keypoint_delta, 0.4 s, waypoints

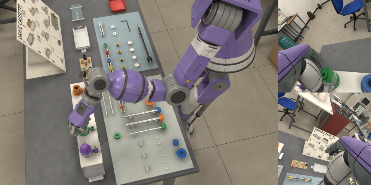R -59 661 953, 0 100 0, -99 0 11, 96, tips 15 -12 123, 21 106 124, 4 106 125, -13 107 122. L -213 982 528, 0 100 -1, 64 0 77, 33, tips 15 -22 124, 24 -70 125, 6 -70 125, -10 -41 57. Base. Camera 1141, 0 82 57, 100 0 0

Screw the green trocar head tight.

R500500500500500500500500500 L500500499504500459495501542t501479495i499510498m500510497r500500499 B500500500
